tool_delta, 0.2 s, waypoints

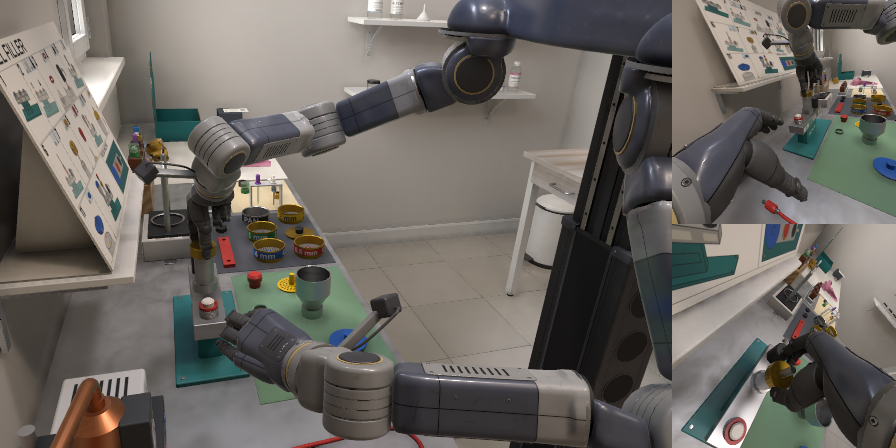R -213 420 837, 0 100 0, -37 0 93, 36, tips 15 21 124, 25 72 125, 6 72 125, -10 43 56, -22 42 51. L -59 444 586, -6 74 67, 81 42 -39, 96, tips 15 12 123, 21 -106 124, 4 -106 125, -12 -107 122, -28 -104 102. Base. Camera 619, 2 40 92, 100 -5 0

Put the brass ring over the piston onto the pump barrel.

R500500501500500544486t504531490i497483495m500485495r500500500l501500500 L499500500500500500500 B500500500
